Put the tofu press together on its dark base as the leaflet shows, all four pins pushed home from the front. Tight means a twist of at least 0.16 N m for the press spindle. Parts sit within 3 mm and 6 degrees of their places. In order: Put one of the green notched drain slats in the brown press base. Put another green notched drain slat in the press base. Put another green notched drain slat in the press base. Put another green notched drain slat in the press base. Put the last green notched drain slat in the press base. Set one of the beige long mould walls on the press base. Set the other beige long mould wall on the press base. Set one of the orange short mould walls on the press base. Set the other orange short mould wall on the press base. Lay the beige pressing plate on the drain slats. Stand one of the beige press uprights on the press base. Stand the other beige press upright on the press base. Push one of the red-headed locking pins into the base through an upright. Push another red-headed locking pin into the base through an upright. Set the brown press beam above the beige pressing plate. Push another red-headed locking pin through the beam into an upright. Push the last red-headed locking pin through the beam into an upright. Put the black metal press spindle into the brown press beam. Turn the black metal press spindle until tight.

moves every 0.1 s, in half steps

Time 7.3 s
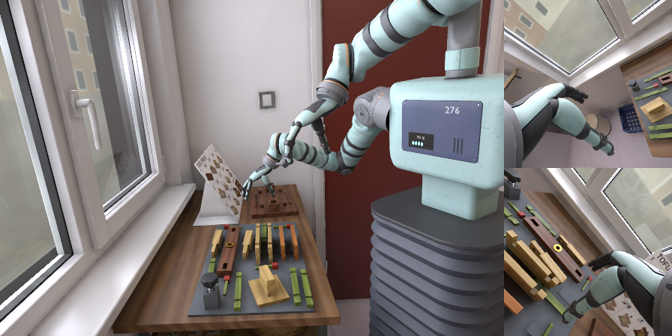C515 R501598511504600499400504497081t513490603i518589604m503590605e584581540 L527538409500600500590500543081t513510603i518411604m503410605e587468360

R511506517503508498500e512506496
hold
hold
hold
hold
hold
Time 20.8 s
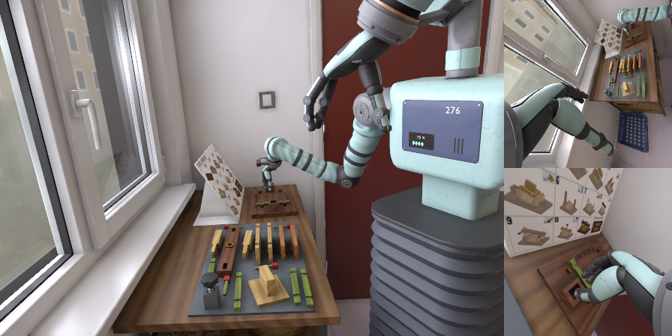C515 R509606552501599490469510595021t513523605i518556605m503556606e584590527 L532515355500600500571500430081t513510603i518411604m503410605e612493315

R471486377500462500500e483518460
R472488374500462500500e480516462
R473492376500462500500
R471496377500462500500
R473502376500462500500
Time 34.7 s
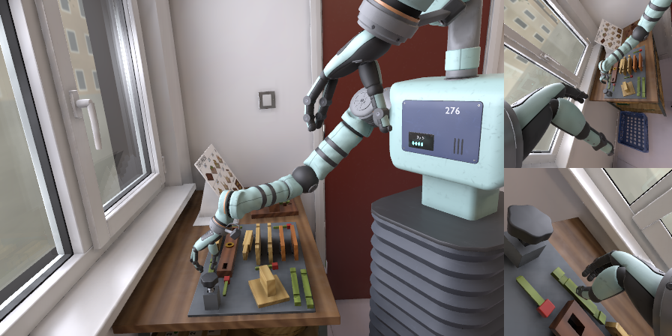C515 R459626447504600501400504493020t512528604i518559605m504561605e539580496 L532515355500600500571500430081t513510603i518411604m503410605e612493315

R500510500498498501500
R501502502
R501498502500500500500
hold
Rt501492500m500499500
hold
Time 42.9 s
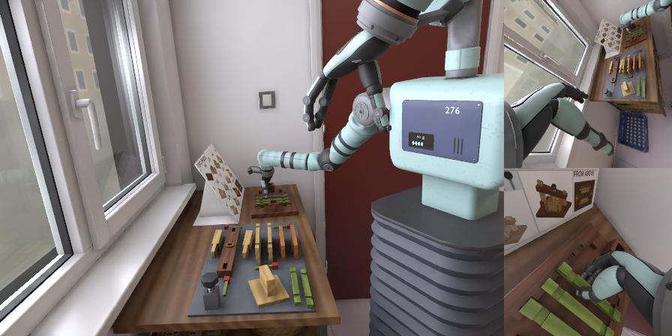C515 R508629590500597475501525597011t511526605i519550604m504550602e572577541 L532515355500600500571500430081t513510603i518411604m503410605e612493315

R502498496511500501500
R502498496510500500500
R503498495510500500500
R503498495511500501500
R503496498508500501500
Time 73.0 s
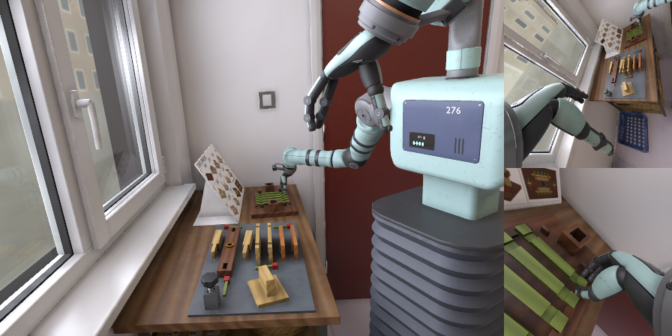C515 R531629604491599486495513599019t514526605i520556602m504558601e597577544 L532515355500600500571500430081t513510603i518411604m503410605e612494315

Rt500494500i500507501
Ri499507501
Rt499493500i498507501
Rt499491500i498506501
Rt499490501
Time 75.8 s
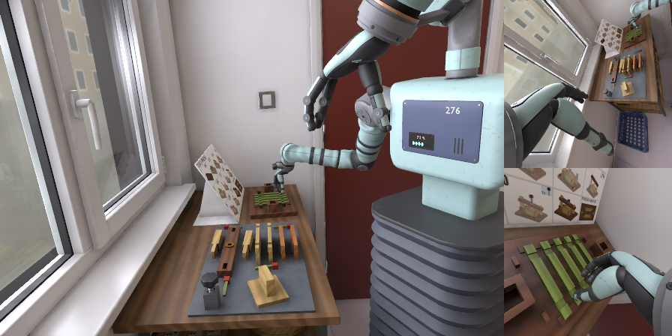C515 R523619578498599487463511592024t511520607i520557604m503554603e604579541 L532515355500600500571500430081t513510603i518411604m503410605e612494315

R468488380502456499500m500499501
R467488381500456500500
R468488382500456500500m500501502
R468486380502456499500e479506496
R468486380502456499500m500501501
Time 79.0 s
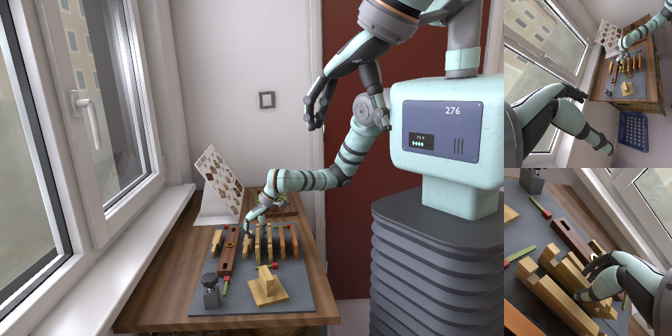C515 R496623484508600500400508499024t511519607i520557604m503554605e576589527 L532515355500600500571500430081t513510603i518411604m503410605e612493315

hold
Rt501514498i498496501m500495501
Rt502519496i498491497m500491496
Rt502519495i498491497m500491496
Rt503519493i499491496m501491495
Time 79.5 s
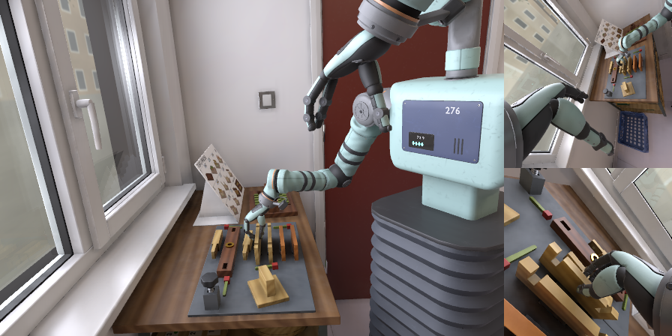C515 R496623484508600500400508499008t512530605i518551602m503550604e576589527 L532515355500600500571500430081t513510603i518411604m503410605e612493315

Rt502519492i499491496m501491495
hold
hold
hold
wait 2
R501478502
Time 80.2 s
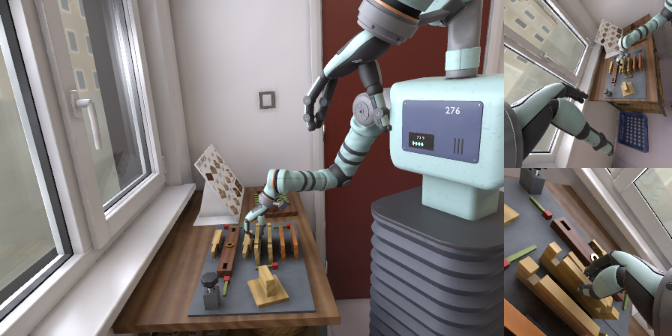C515 R496623484508600500400508499007t512531605i518550602m504550603e576589527 L532515355500600500571500430081t513510603i518411604m503410605e612493315

R502460506
R503446523499498498500
R502442547
R504456579499498496500
R504474604
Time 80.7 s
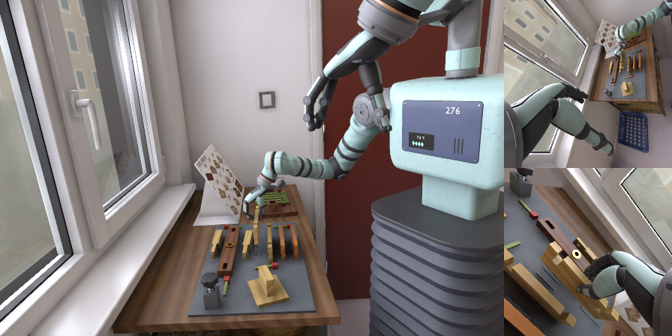C515 R496611498510599499401510497007t513531605i518550602m504549603e577584534 L532515355500600500571500430081t513510603i518411604m503410605e612493315

R504488614499498496500
R505498616499498496500
R504500614499498496500
R504500614499498496500e522472531
R504500614501498494500e516476523
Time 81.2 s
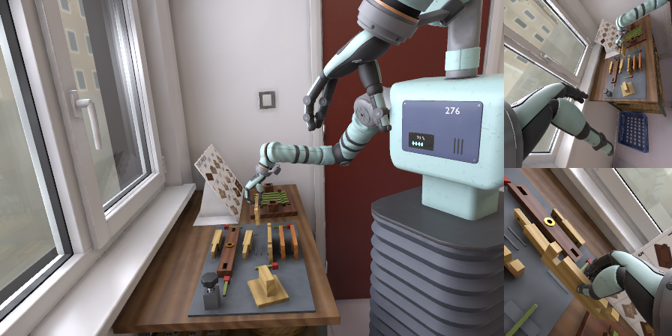C515 R497611530515599498401515495007t513531605i518550602m504549603e585574547 L532515355500600500571500430081t513510603i518411604m503410605e612494315

R504500614
R504500614500498497500
R505500616499498496500
R504498614501498494500
R504500612502498496500e473482508
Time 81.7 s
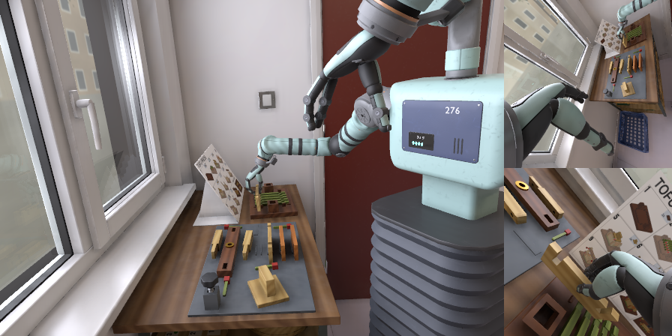C515 R498612563519598497402519493007t513531605i518550602m504549603e584566553 L532515355500600500571500430081t513510603i518411604m503410605e612494315

R505500609502498496500e467484503
R504500599502498496500
R504502579
R503502559502498499500
R504502540
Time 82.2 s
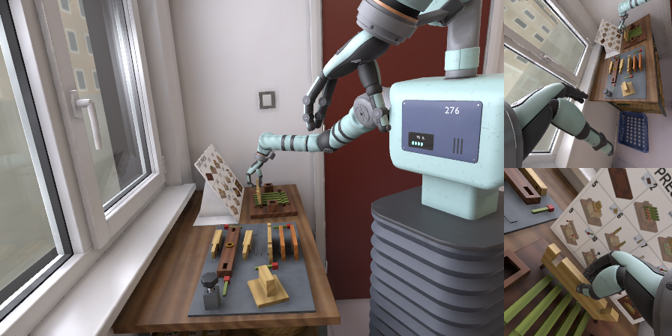C515 R499613586521598496403521491007t513531605i518550602m504549603e574561553 L531515355500600500571500430081t513510603i518411604m503410605e612494315

R503504526503500498500
hold
hold
R502496499
hold
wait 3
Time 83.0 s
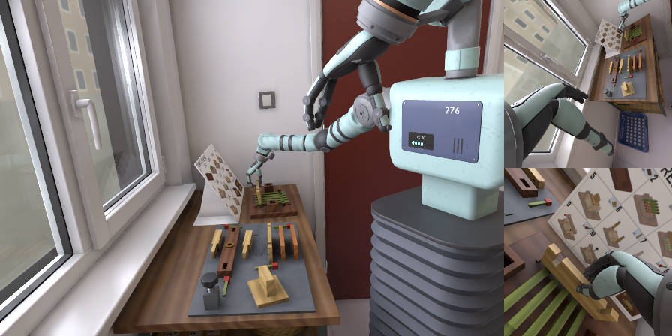C515 R499614588522597497403522491007t513531605i518550602m504549603e571560553 L532515355500600500571500430081t513510603i518411604m503410605e612493315

R503494498
hold
hold
hold
R502496499499500498500
R500496500495498497500
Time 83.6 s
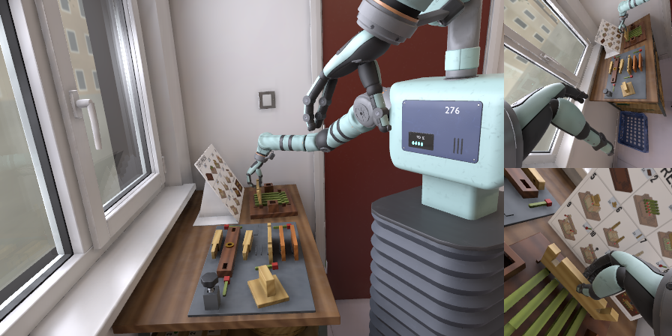C515 R499614588523597497403523491007t513531605i518550602m504549603e571560553 L532515355500600500571500430081t513510603i518411604m503410605e612493315

R500496500493496495500
R499498498495496494500
R499498498496498495500
R500500500
R503502500
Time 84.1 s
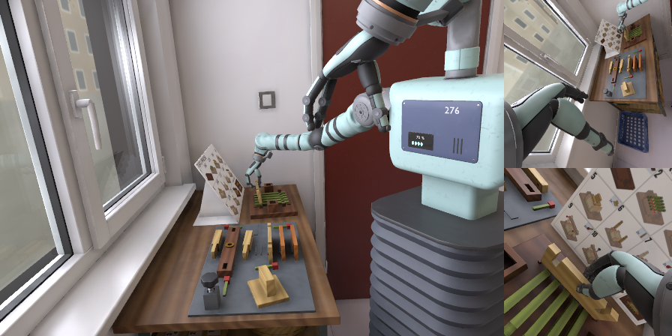C515 R498615588527596493404526487007t513531605i518550602m504549603e565558552 L531515355500600500571500430081t513510603i518411604m503410605e612493315

R504500502
R503498500503500500500
R502498499
R503500498503498500500
R503500498
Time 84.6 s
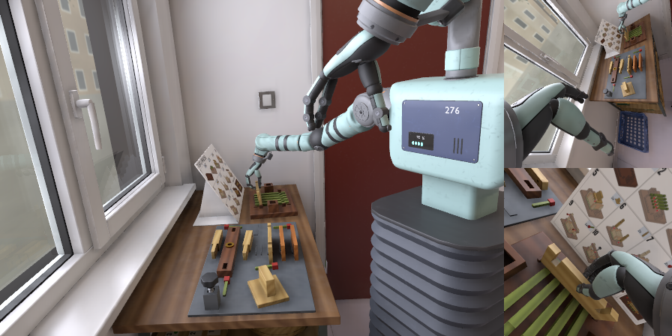C515 R498616588527596495404526487007t513531605i518550602m504549603e565558552 L532515355500600500571500430081t513510603i518411604m503410605e612493315

R502498499501500502500
R500496497
R503496498501500507500
R509498498500500516500
R513498500498500517500
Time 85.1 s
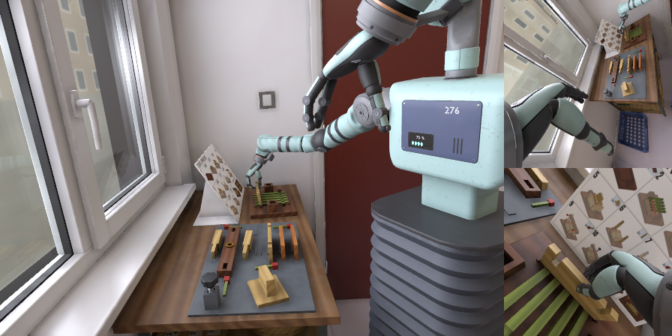C515 R498617588521598496403521487007t513531605i518550602m504549603e569560552 L531515355500600500571500430081t513510603i518411604m503410605e612493315

R513498500498500514500
R512500498500500513500
R509500498500500510500
R507498499501500507500
hold
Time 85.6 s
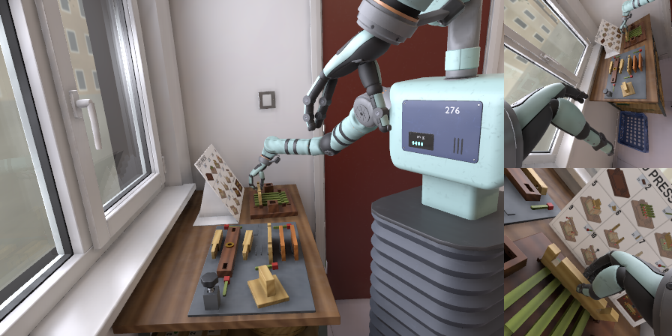C515 R500617588511599495401510487007t513531605i518550602m504549603e576564552 L532515355500600500571500430081t513510603i518411604m503410605e612494315

R504496499
hold
hold
Rt498493499i499504499m500505499
Rt498494499
Rt498494499i498504499
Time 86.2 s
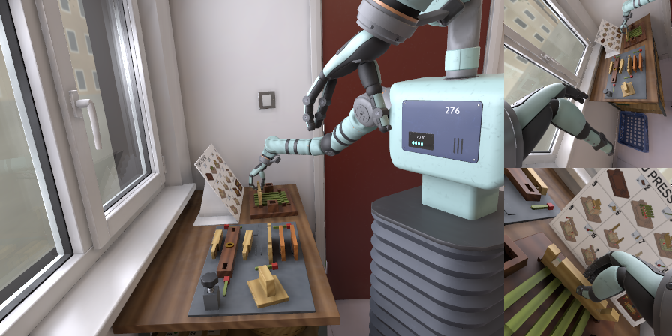C515 R500617588510599495401510487013t512527604i517553601m504552602e576564552 L532515355500600500571500430081t513510603i518411604m503410605e612494315

Rt499495500i499507501m500507501
Rt499499500i500506502m500505502
Rt499501500i501501501m500502502
Ri501498501
Ri501497501m500499501
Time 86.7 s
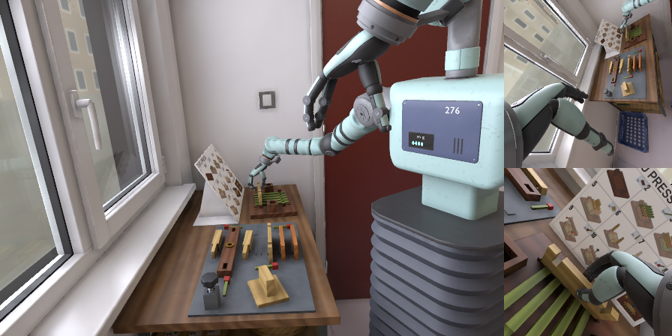C515 R500617588510599495401510487020t510525604i517557602m504557604e576564552 L532515355500600500571500430081t513510603i518411604m503410605e612493315

Rt500501501
Ri500500501
Ri500501501
hold
R502494499t502496500i500500502
R502480499i500500501
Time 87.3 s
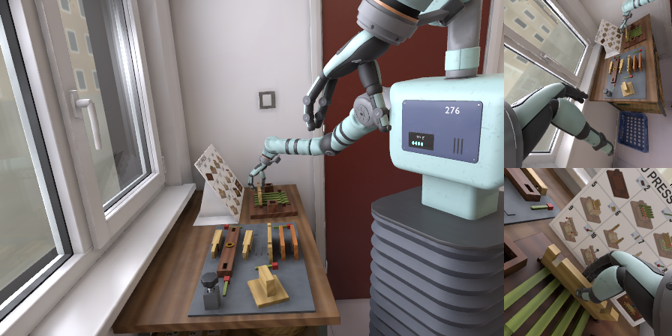C515 R500616588510599495401510487021t511524605i518557605m504557605e576564552 L532515355500600500571500430081t513510603i518411604m503410605e612494315

R503464495t502497500
R506464472
R505472442501502502500
R507486413501504502500
R511498392
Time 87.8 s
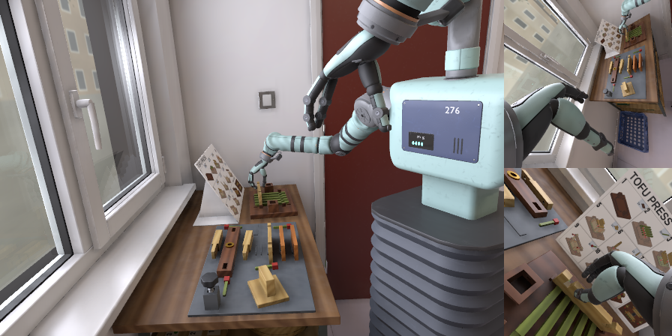C515 R501610573510599497401510489023t513522605i518557605m504557605e586565553 L532515355500600500571500430081t513510603i518411604m503410605e612493315

R509502383498504501500e543530484
R508504381500504503500e533530481
R509504383501502502500e523528481
R509504383500504500500e514526479
R509504383e506528475
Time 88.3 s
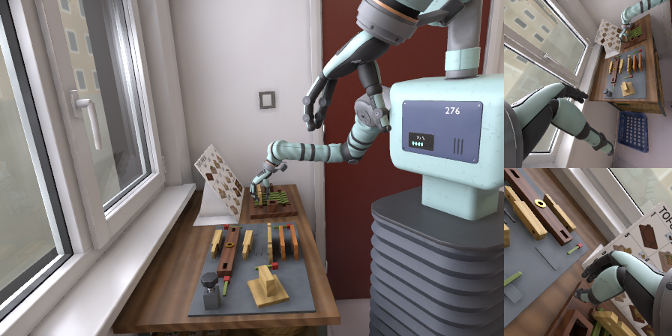C515 R503612541509600498401509493023t513522605i518557605m504557605e595573548 L531515355500600500571500430081t513510603i518411604m503410605e612494315

R509502383500502500500e498532471
R509504383500504500500
R509504383501504502500
R506504383
R508502384500502500500
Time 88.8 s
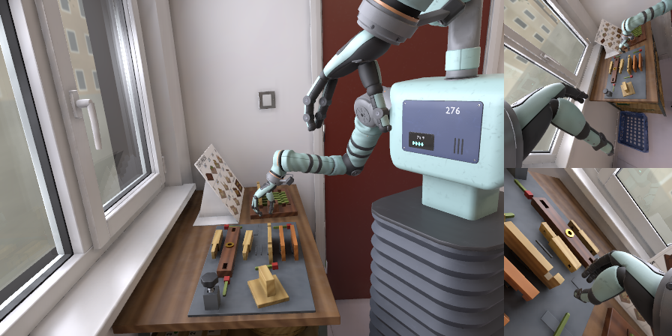C515 R505614508508600499400508496023t513522605i518557605m504557605e592582539 L532515355500600500571500430081t513510603i518411604m503410605e612494315

R510502390500504500500e474542442
R507502397
R505502417500502500500
R507502441
R505504465
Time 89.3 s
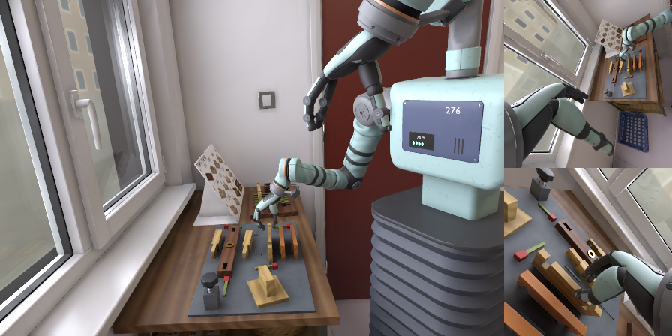C515 R506616485508600500400508499023t513522605i518557605m504557605e585591525 L532515355500600500571500430081t513510603i518411604m503410605e612493315

R502508483500500500500
R502506493
hold
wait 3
R501498502
R501498504
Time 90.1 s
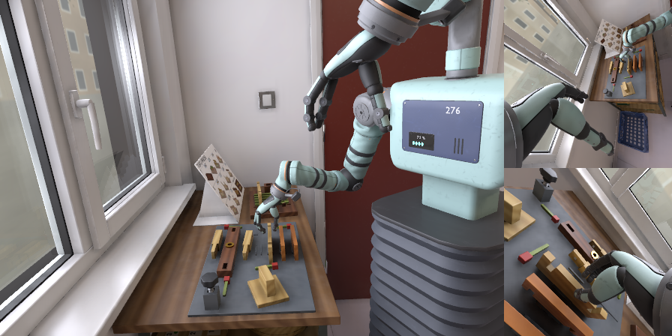C515 R506617483508600500400508499023t513522605i518557605m504557605e585592523 L532515355500600500571500430081t513510603i518411604m503410605e612493315

hold
R501498502
hold
hold
R503512500
R503526500
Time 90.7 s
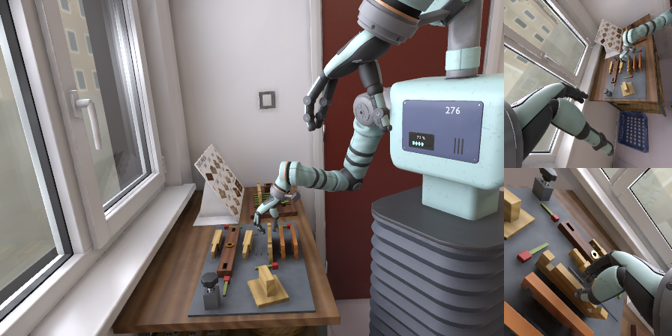C515 R506618484508600500400508499023t513522605i518557605m504557605e586592523 L532515355500600500571500430081t513510603i518411604m503410605e612493315

R503526500
R503518500
R503508500
hold
hold
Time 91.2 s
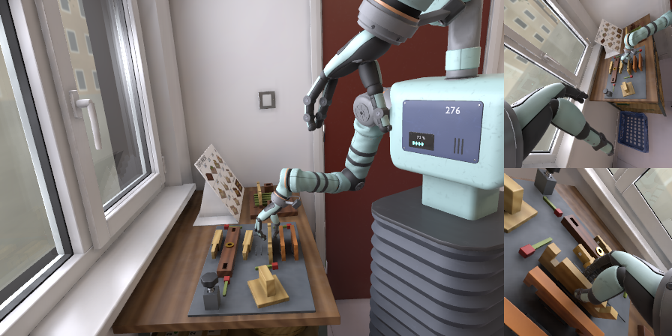C515 R506623484508600500400508499023t513522605i518557605m504557605e587592524 L532515355500600500571500430081t513510603i518411604m503410605e612493315

hold
Rt501510499i501495500m499495500
Rt502515496i501490497m500491496
Rt502515496m500491496
Rt502514496i499491497m501491496
Rt502515494i499491496m500491495
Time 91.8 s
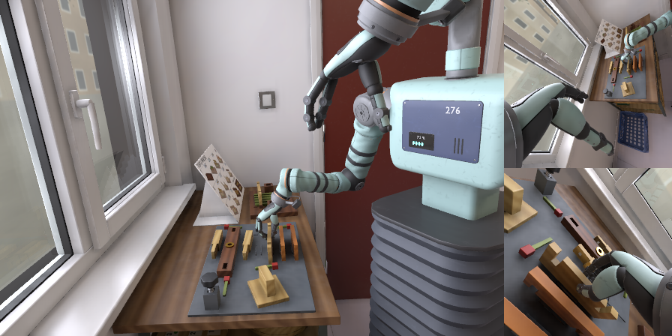C515 R506623484508600500400508499007t514531604i519551604m504550602e587592524 L532515355500600500571500430081t513510603i518411604m503410605e612493315

Rt501517493
hold
Ri499492497m501492496
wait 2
R500478500
R502460506
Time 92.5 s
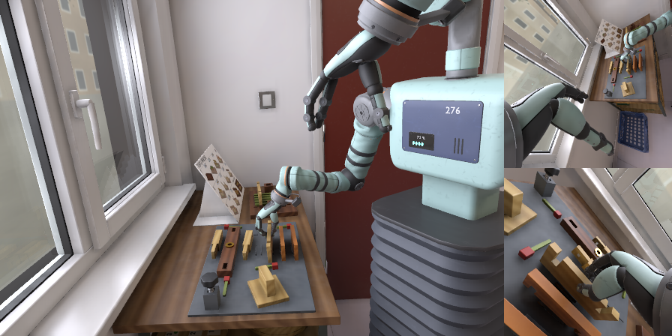C515 R506620484508600500400508499007t514531603i518551604m504550602e587592524 L532515355500600500571500430081t513510603i518411604m503410605e612493315

R508454532
R511452563499498498500
R515454590499498496500
R518460606498498494500
R520462612498496494500
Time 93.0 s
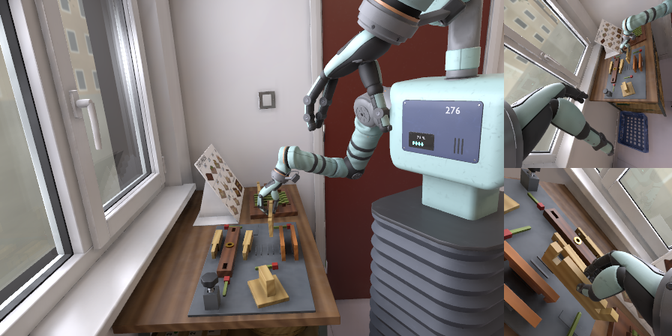C515 R510609506511599498401511497007t514531603i518551604m504549602e591585536 L532515355500600500571500430081t513510603i518411604m503410605e612493315

R520464612499496493500
R520470612501498494500e535454547
R520476615501498494500e536462535
R521484616501496494500e531466529
R521492616501496494500e526470523
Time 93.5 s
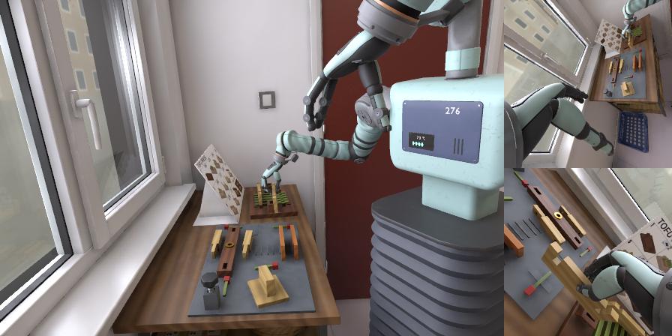C515 R515603538517599498402517493007t514531603i518551604m504549602e601572548 L532515355500600500571500430081t513510603i518411604m503410605e612494315

R521502616501498494500e518476516
R521510613501498494500e509482511
R521516613501498494500e499488508
R520522612501498494500e489490509
R520524609501496494500e479490509
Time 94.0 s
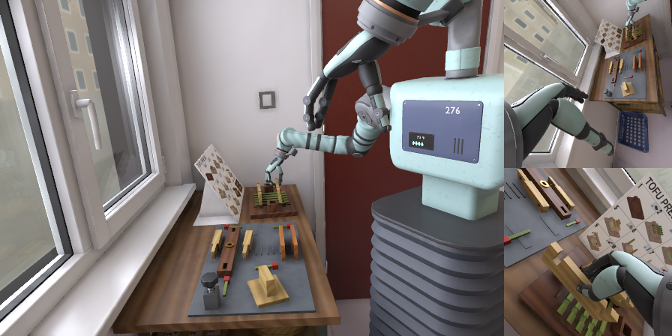C515 R521608570522597497403522490007t514531603i518551604m504549602e602568552 L532515355500600500571500430081t513510603i518411604m503410605e612494315

R518524600501496494500e472490510
R515520580502498496500e471492508
R513516558502500496500
R509514537
R505510519
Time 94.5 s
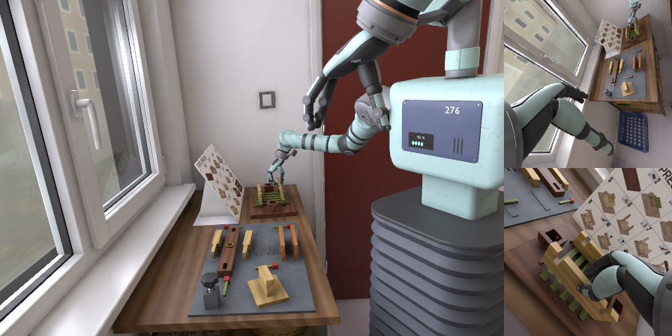C515 R524613588525597497404525489007t514531603i518551604m504549602e596565554 L532515355500600500571500430081t513510603i518411604m503410605e612494315

R503504508
R503500500
hold
hold
hold
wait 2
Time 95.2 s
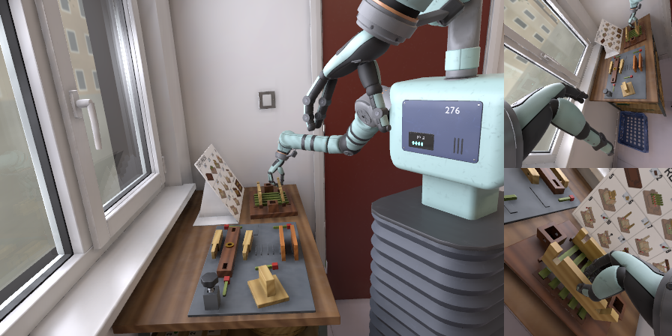C515 R524614588525597497404525489007t514531603i518551604m504549602e595566554 L532515355500600500571500430081t513510603i518411604m503410605e612494315

R503494498
hold
hold
hold
R500498500500498500500
R498498501497494500500
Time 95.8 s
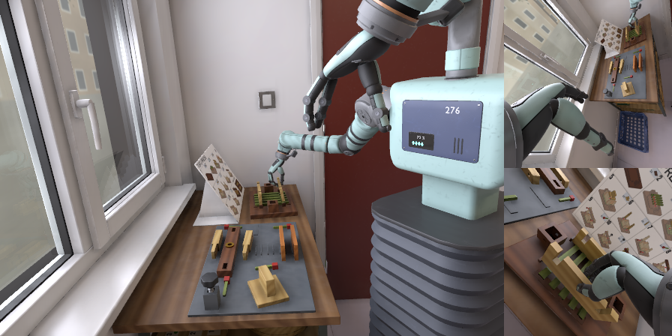C515 R524614588525597497404525488007t514531603i518551604m504549602e595566554 L532515355500600500571500430081t513510603i518411604m503410605e612494315

R498502501497494500500
R501504502
R503502500
R503500500
R503498500502500499500
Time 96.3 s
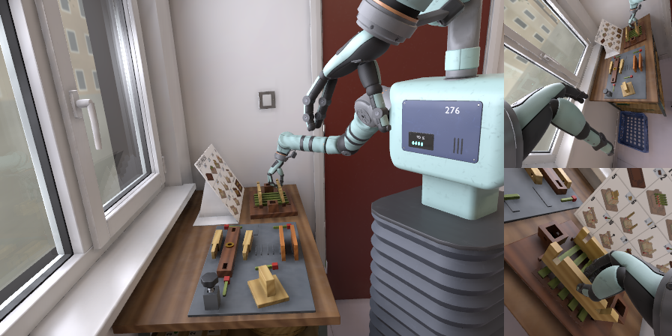C515 R523616589526597497404525486007t514531603i518551604m504549602e593566554 L532515355500600500571500430081t513510603i518411604m503410605e612494315

R502498499504498499500
R502500499
R503500498
R502500499
R500498500501500504500
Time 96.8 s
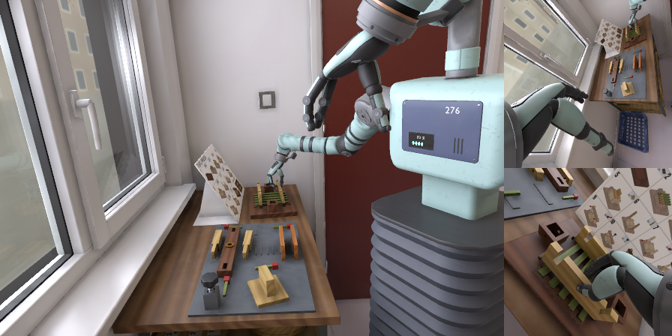C515 R523617589526596499405526485007t514531603i518551604m504549602e593566553 L531515355500600500571500430081t513510603i518411604m503410605e612494315

R503496498499500508500
R509498498498500514500
R513498500500500516500
R513498500501500514500
R510498500500502513500
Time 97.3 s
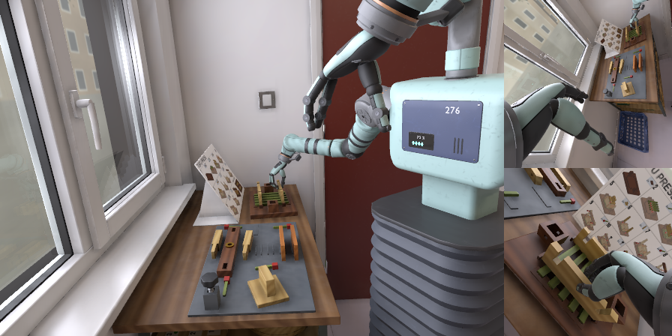C515 R525617589515599499402515485007t515531603i518551604m504549602e598569551 L532515355500600500571500430081t513510603i518411604m503410605e612494315

R510498500499502511500
R509498498499500508500
R504496499
hold
hold
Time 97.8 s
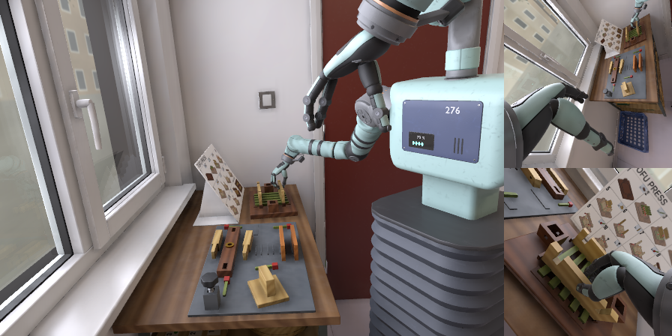C515 R525618589509600498401509486007t515531603i518551604m504549602e600571549 L532515355500600500571500430081t513510603i518411604m503410605e612494315

Rt498499499i500504499m500505499
Rt497493499i499504499
Rt497493499i499505499m501505499
Rt498492500i499504499m501505499
Rt499498501i500506501m500505502
